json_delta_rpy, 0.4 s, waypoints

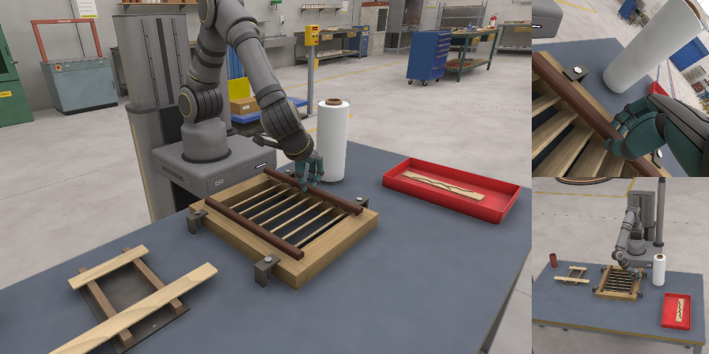R 417 46 56, -2 0 -100, 0 100 0, 12, tips 12 25 104, 20 49 105, 5 50 105. Base. Camera 859 -496 420, -66 61 -44, 69 72 -3

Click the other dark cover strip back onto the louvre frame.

{"arm": {"position": {"x": -0.6, "y": 5.0, "z": 3.3}, "rotation": {"roll": -0.2, "pitch": -1.0, "yaw": -0.5}, "grip": 0.00, "thumb": {"thumb_x": 1.3, "thumb_y": 10.0, "thumb_z": -2.7}, "index": {"index_x": -0.8, "index_y": -4.4, "index_z": -1.0}, "middle": {"middle_x": -0.2, "middle_y": -3.6, "middle_z": -1.5}}, "base": {"forward": 0.1, "left": 0.0, "turn_left": 0.0}}
